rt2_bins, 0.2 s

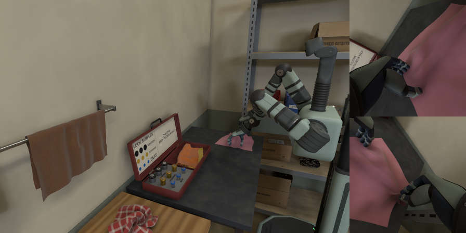R 456 -251 58, 1 1 -100, 100 10 1, 0, tips 13 28 104, 17 41 105, 4 40 105, -11 38 102. L 456 -74 15, 1 1 -100, -100 -10 -1, 58, tips 13 -4 104, 18 -74 105, 3 -75 105, -11 -75 102. Base. Camera 158 1208 616, 49 -82 -30, -86 -51 -2

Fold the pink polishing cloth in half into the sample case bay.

0 128 128 128 128 128 128 255 128 128 128 128 128 128 128 128 128 128 128 128 129 128 126 128 128 128 71 128 128 128 128 128 128 128 128 128 128 128 128 128 128 128
